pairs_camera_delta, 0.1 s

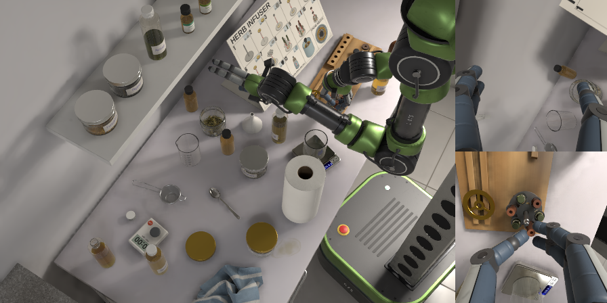R 354 -158 1807, 15 45 88, 93 23 -27, 4, tips 0 -11 145, 12 11 147, -12 8 146. L 6 -213 1595, -71 -32 63, 54 33 78, 126, tips 0 75 145, 12 -74 147, -12 -74 147. Base. Camera 1588, -5 -49 -87

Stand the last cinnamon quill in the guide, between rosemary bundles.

R: position x=+0 y=+0 z=+0 grip=-4 thumb thumb_x=+0 thumb_y=+2 thumb_z=-1 index index_x=+0 index_y=-4 index_z=-1 middle middle_x=+0 middle_y=+0 middle_z=+0 | L: position x=+0 y=+0 z=+0 | base forward=+0 left=+0 turn_left=+0.0
